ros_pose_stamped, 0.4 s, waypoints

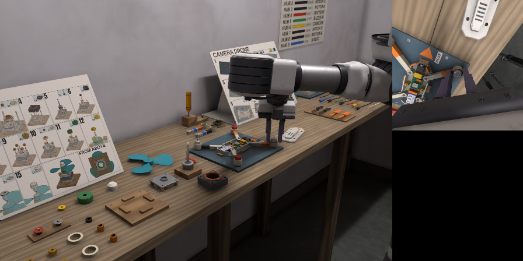R 574 -30 41, 0 0 -100, -78 -63 0, 26. Base. Camera -33 947 504, 65 -67 -36, -71 -70 0
pose: {position: {x: 0.5744, y: -0.0303, z: 0.0412}, orientation: {x: -0.903, y: 0.429, z: 0.001, w: 0.001}}
gripper: {position: 0.0261}
base: {forward: 0.0000, left: 0.0000, turn_left: 0.000}

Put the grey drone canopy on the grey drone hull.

pose: {position: {x: 0.5758, y: -0.0417, z: 0.0668}, orientation: {x: -0.896, y: 0.445, z: 0.001, w: 0.001}}
